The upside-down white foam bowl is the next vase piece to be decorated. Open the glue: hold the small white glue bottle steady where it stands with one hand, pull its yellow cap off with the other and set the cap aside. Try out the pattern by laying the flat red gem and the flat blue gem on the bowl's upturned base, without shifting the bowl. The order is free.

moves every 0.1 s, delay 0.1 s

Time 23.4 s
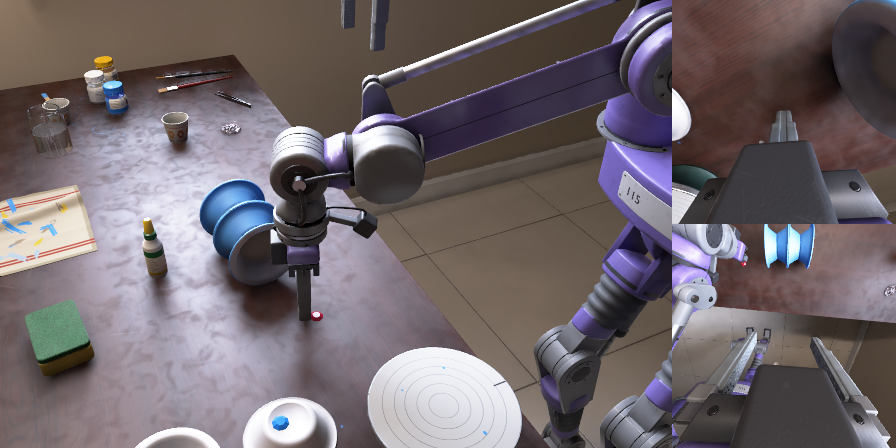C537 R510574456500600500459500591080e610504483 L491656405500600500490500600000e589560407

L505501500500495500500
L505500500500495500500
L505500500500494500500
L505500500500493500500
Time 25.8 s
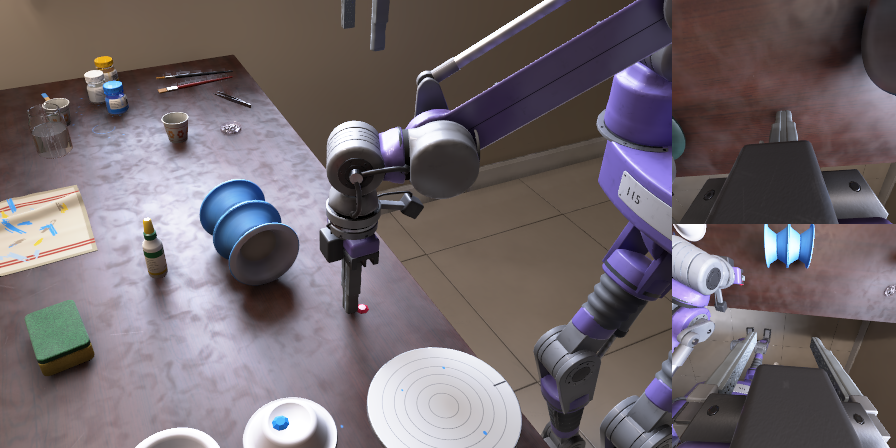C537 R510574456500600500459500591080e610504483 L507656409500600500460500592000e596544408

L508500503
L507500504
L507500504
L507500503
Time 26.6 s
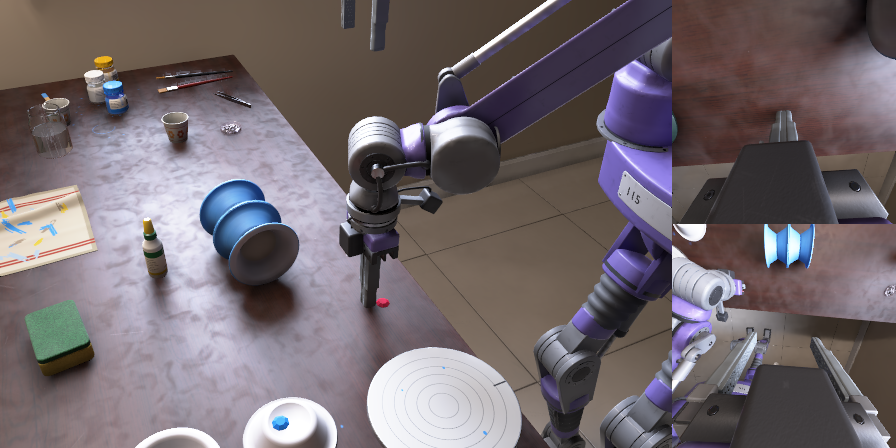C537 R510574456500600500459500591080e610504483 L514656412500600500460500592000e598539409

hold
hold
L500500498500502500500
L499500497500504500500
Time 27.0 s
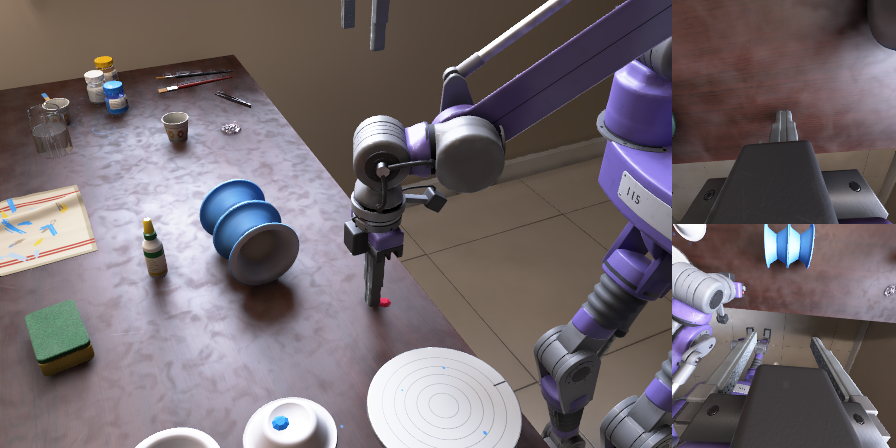C537 R510574456500600500459500591080e610504483 L515656413500600500460500592000e599539409

L499500497500504500500
L500500497500503500500
hold
L502500500
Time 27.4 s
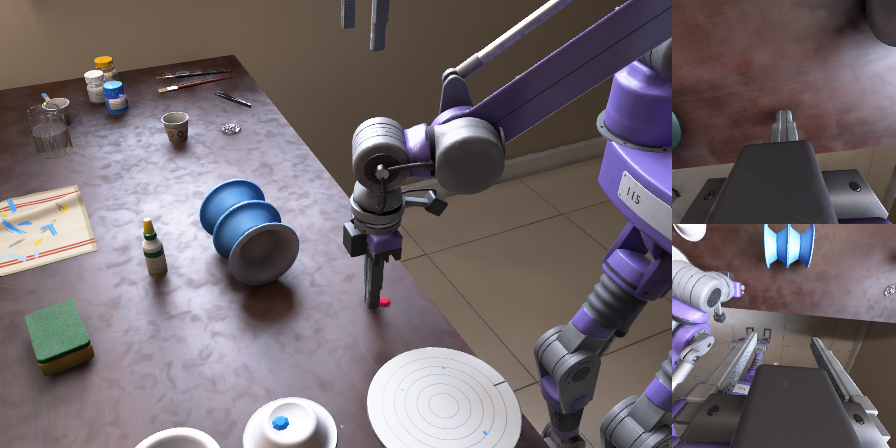C537 R510574456500600500459500591080e610504483 L515656411500600500465500594000e599539409

L503500501500499500500
L504500502500498500500
L505500502500497500500
L506500502500497500500
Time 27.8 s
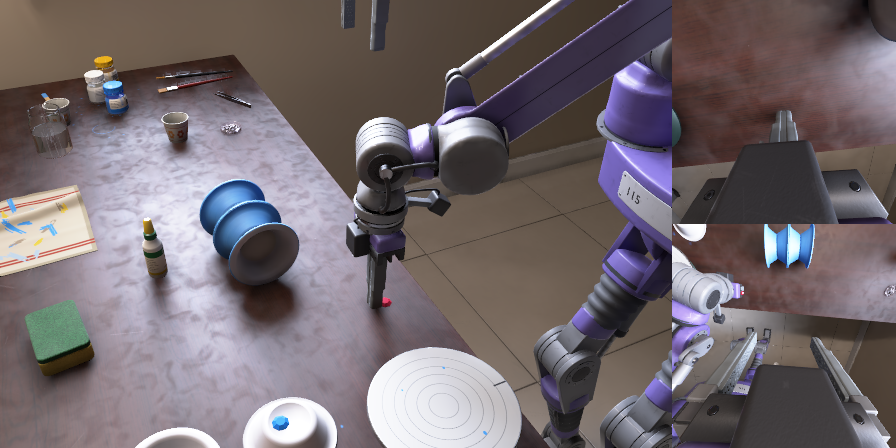C537 R510574456500600500459500591080e610504483 L516656412500600500464500593000e599538409

L506500502500497500500
L507501502
L507501503500499500500
L507501503
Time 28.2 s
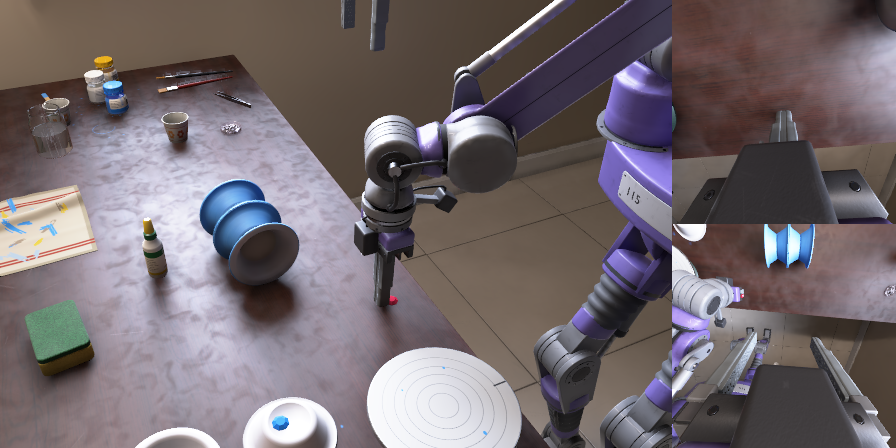C537 R510574456500600500459500591080e610504483 L519656412500600500460500592000e601536409

L507500503
L508501503
L508501503
L508501503
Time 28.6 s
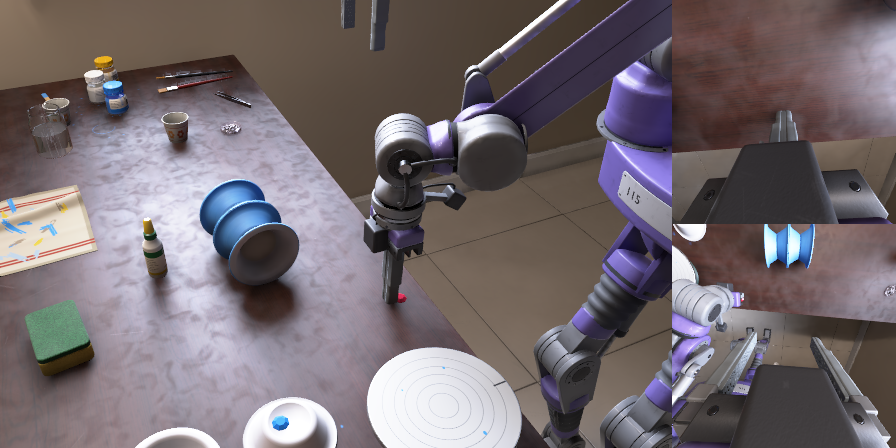C537 R510574456500600500459500591080e610504483 L522656414500600500460500591000e602534410

L507501503
L507500503
L508500504
L508501504
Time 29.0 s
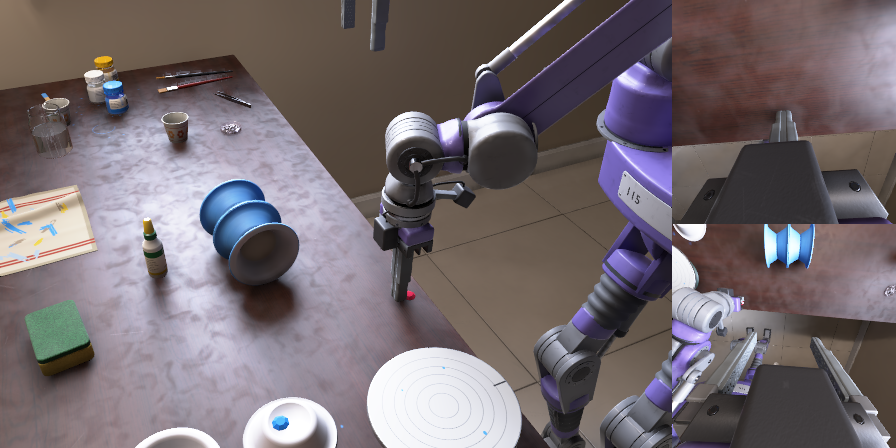C537 R510574456500600500459500591080e610504483 L525656415500600500460500591000e603533410

L507501503
L506501503
L504501502
L503500502
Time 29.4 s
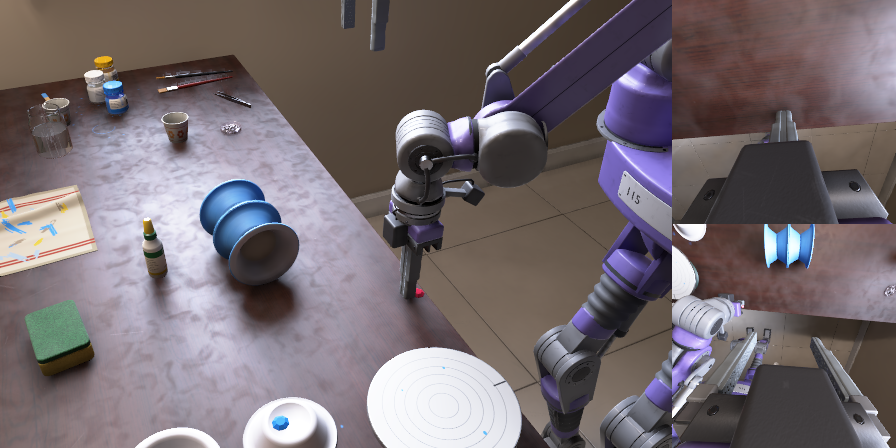C537 R510574456500600500459500591080e610504483 L528656417500600500460500591000e604531411

L503500501
hold
L501500500
hold
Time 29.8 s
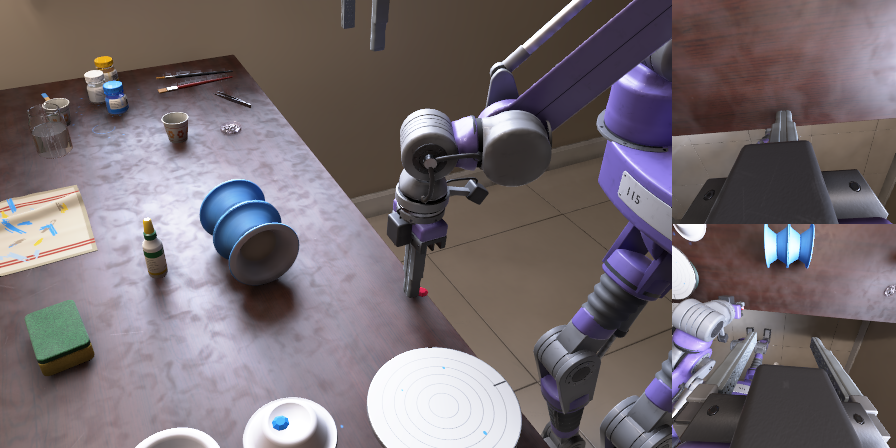C537 R510574456500600500459500591080e610504483 L529656417500600500460500591000e605530411

hold
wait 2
L502500501
L503500501
L502500501
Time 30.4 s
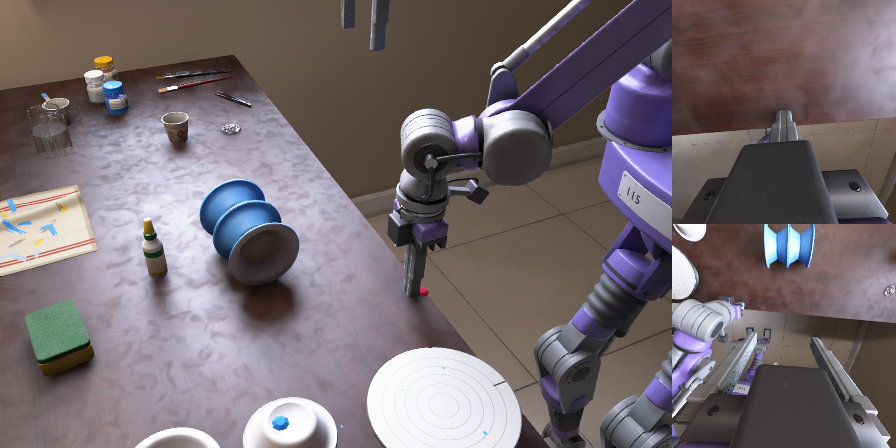C537 R510574456500600500459500591080e610504483 L530656417500600500460500591000e605530411

hold
hold
hold
L499499499
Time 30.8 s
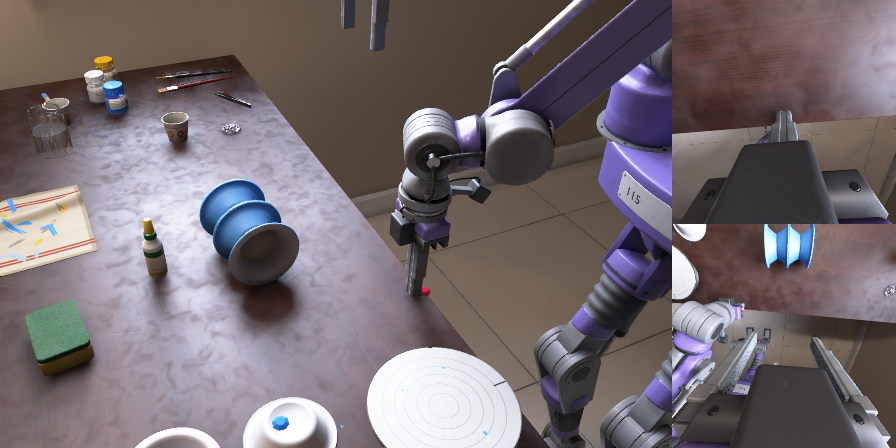C537 R510574456500600500459500591080e610504483 L530656418500600500460500591000e605530411

L498497499500500500536
L499496500
L502495501
L508496503
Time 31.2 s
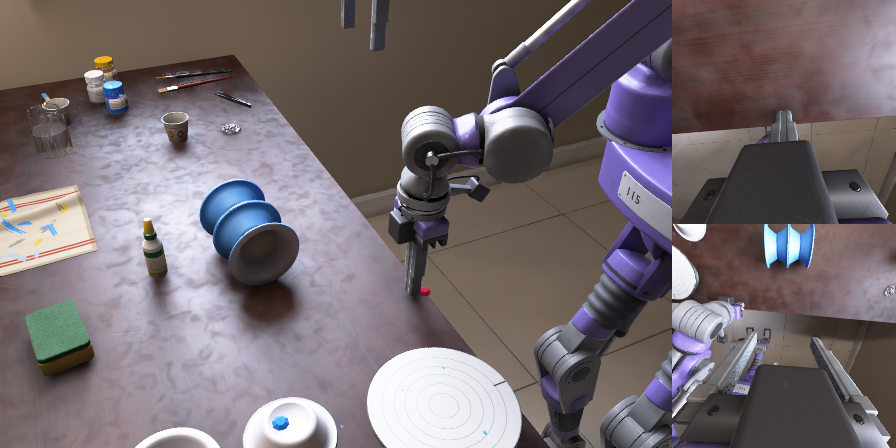C537 R510574456500600500459500591080e610504483 L530655418500600500460500591008e606529411

L514499504
L516501505
L515503505500500500494
L509507503
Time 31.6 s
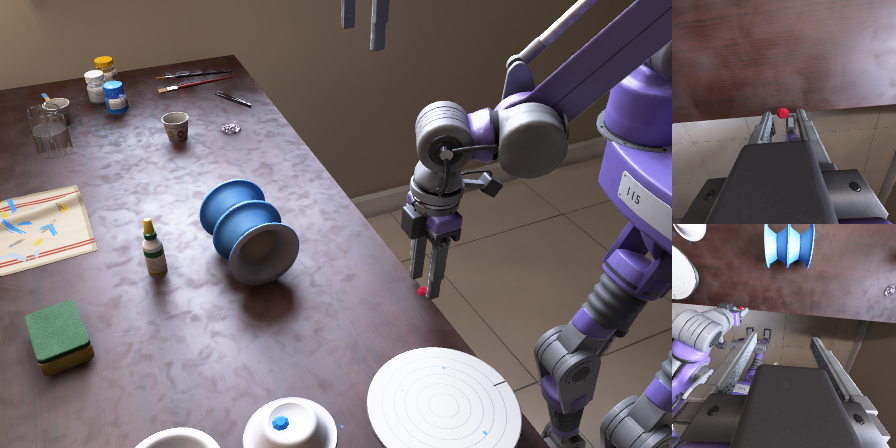C537 R510574456500600500459500591080e610504483 L536654419500600500460500591036e609526412

L503508501
L499505499
L497502499
hold
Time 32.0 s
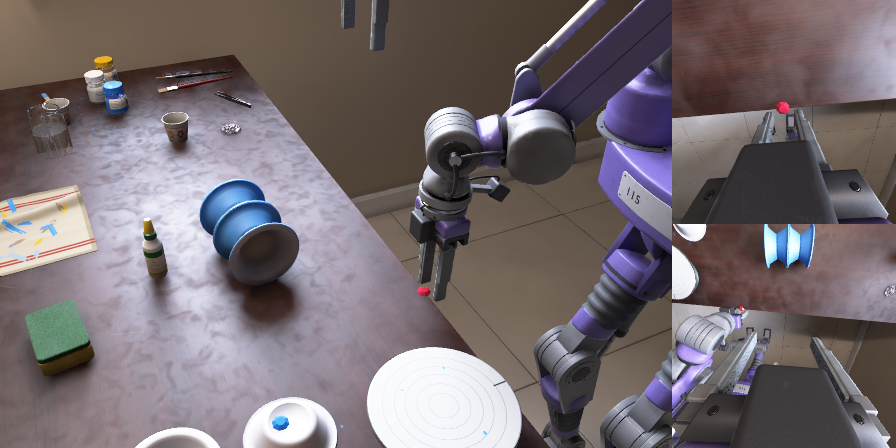C537 R510574456500600500459500591080e610504483 L537657420500600500460500591030e608527412

hold
hold
L500500500500500500494
hold
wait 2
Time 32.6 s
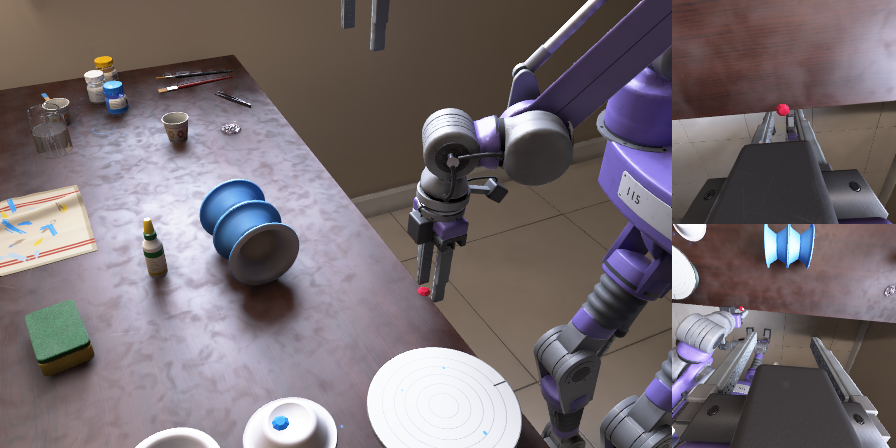C537 R510574456500600500459500591080e610504483 L537657420500600500459500591029e607528412

L500500500500500500492
hold
hold
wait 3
L501496500
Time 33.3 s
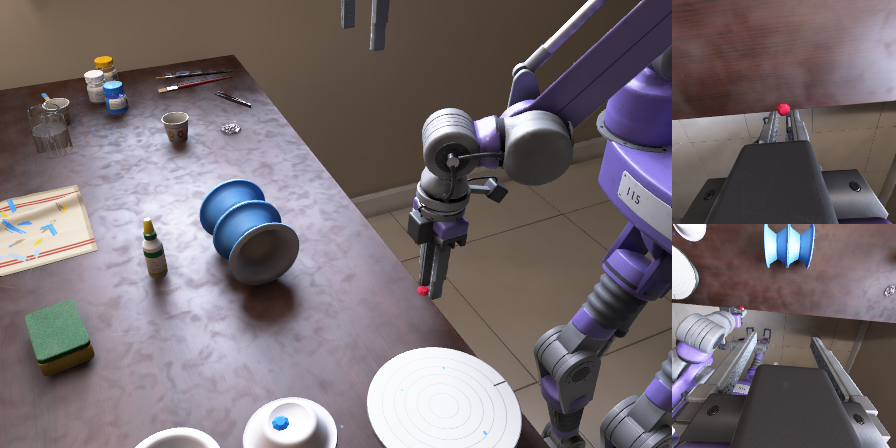C537 R510574456500600500459500591080e610504483 L537657420500600500460500591018e607528412

L501491499
L496483494
L491476487
L484472478
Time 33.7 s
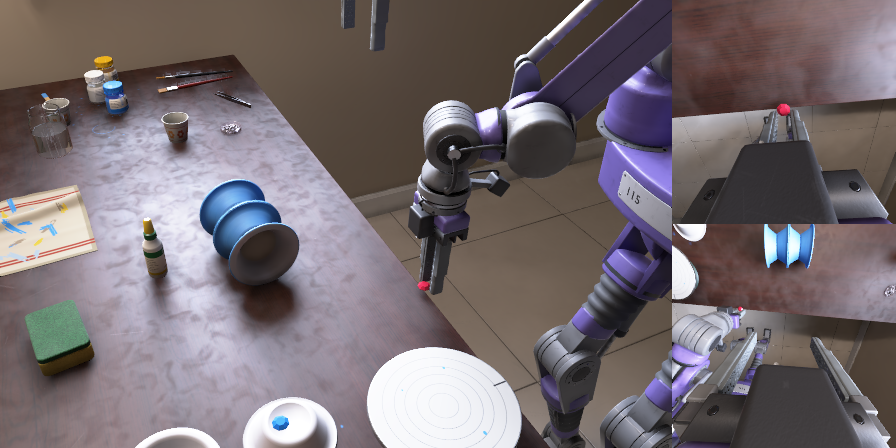C537 R510574456500600500459500591080e610504483 L536653419500600500459500591018e609526411

L478473470
L473482464
L471492460
L469498457500500500500
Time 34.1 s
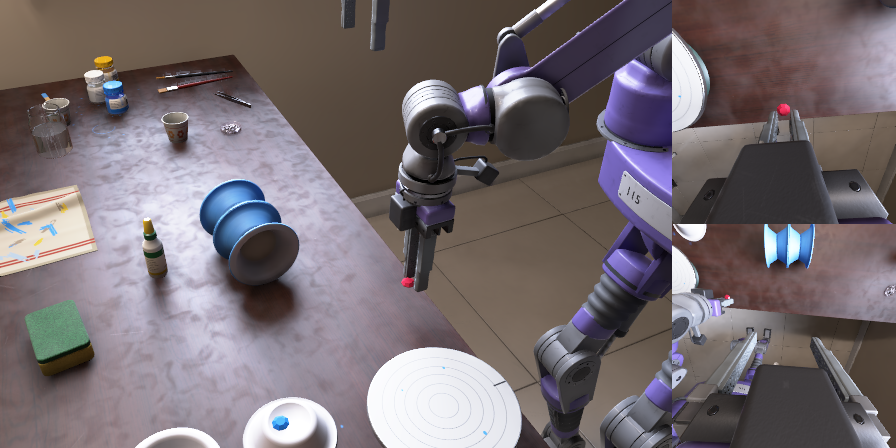C537 R510574456500600500459500591080e610504483 L527642406500600500460500591018e611524406

L469500457
L469500458
L469500458
L469500457
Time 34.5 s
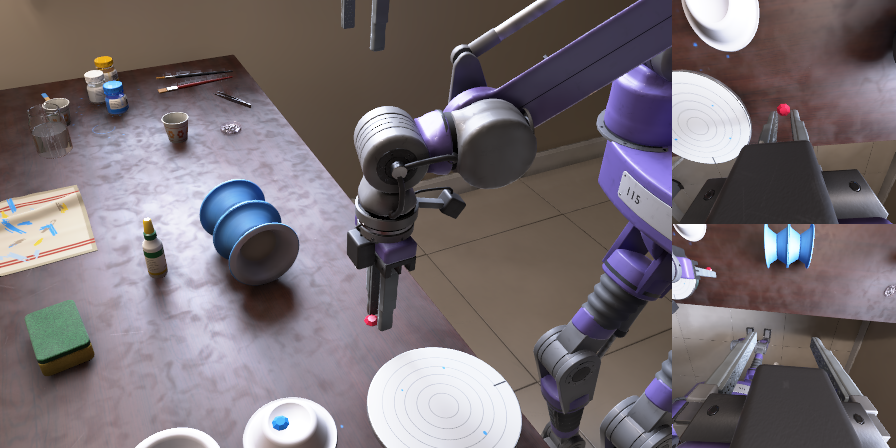C537 R510574456500600500459500591080e610504483 L514641387501600500460500591018e604533399

L469500457
L470501460
L473501463
L480502471
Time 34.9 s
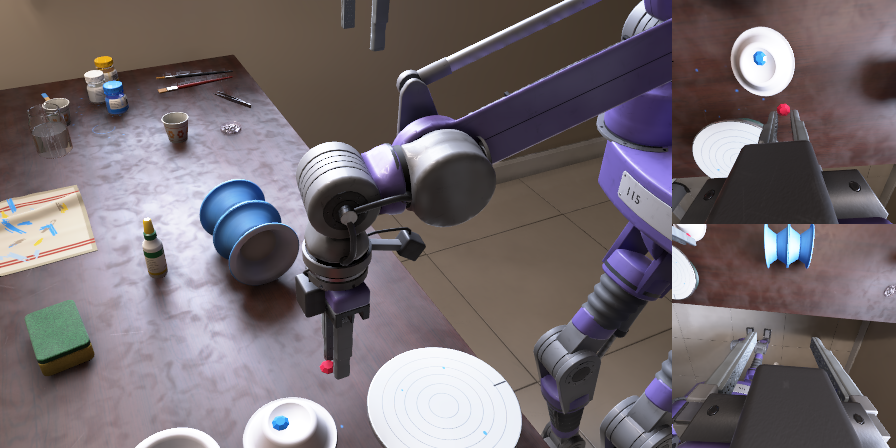C537 R510574456500600500459500591080e610504483 L500641368501600500460500591018e596548391

L486504481
L492505491
L498504498
L500502500
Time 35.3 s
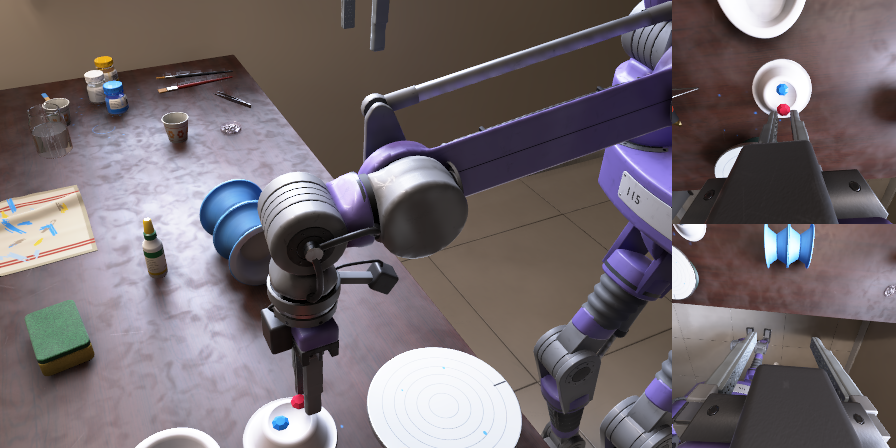C537 R510574456500600500459500591080e610504483 L494643359500600500460500591018e592561387

hold
hold
L500507500
L500513500
